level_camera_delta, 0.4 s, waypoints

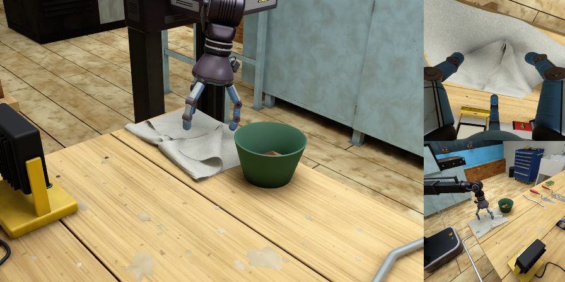R -12 471 951, -18 97 -15, 45 -6 -89, 114, tips 0 -65 147, 57 33 147, -56 32 147. Camera 1369, 0 49 87, 100 -1 0

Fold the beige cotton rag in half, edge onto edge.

R486504489510480496511t500495500i505503500m495503500
